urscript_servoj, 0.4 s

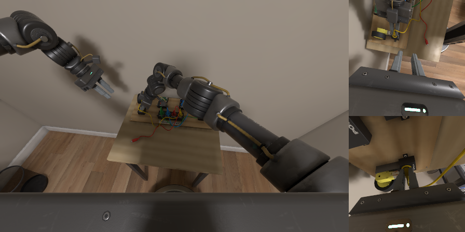R joints 73 -23 -68 18 -62 -8 35, 601 188 852, 6 50 -86, -99 12 0, 11. L joints 102 49 -101 89 -72 31 38, 547 300 1016, -5 -46 -89, -99 12 0, 25. Torso joints 736. Base. Head 0 54. Camera 121 -1 1422, 59 0 -81, 0 -100 0
servoj([1.2777, -0.4006, -1.1845, 0.3062, -1.0884, -0.1333, 0.6141]) # right
rq_move(230) # right
servoj([1.7875, 0.8535, -1.7626, 1.5549, -1.2507, 0.5353, 0.6657]) # left
rq_move(198) # left
set_torso([0.736])
set_base([0.000, 0.000, 0.0000])
set_head([-0.0004, 0.9437])

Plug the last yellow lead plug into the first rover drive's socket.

servoj([1.2883, -0.3970, -1.3427, 0.3313, -1.0558, -0.0077, 0.7134]) # right
rq_move(255) # right
servoj([1.7850, 0.8446, -1.7700, 1.5292, -1.2519, 0.5448, 0.6484]) # left
set_base([0.000, 0.000, -0.0001])
